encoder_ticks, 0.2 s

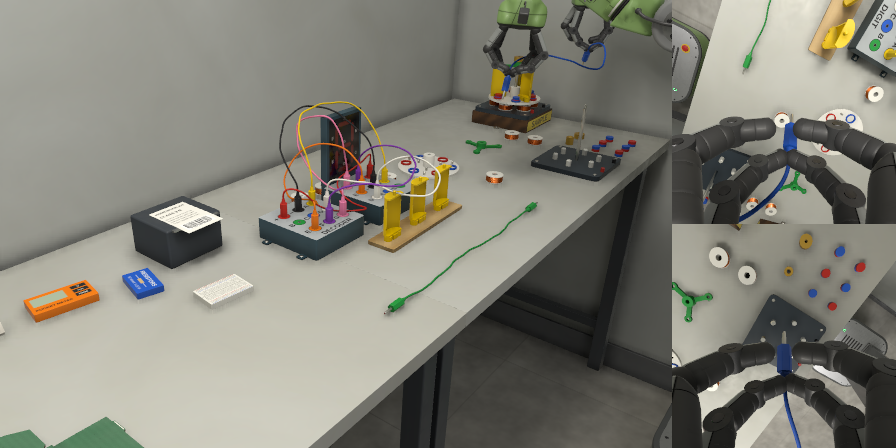R joints -9 42 65 10 104 165 -100, 623 -119 277, -2 -1 -100, -84 -55 2, 12, tips 18 -14 131, 18 14 130, -18 6 144, -18 -5 142. L joints 6 37 65 19 104 165 -57, 630 262 275, 5 2 -100, 91 42 5, 12, tips 18 14 131, 18 -14 130, -18 -3 145, -18 9 145. Torso joints 675. Base. Camera 64 1481 560, 58 -69 -43, -76 -65 0
1951,2530,2792,2158,3233,3925,907,12,18,-14,131,18,14,130,-18,6,144,-18,-5,142,2122,2474,2787,2266,3229,3929,1395,12,18,14,131,18,-14,130,-18,-3,145,-18,9,145,675,0,0,2048

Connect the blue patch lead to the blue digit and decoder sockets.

1951,2530,2788,2162,3234,3924,908,12,18,-14,130,18,14,130,-18,-12,133,-18,2,138,2121,2476,2783,2268,3229,3927,1396,12,18,14,130,18,-14,130,-18,16,135,-18,-8,137,675,0,0,2048
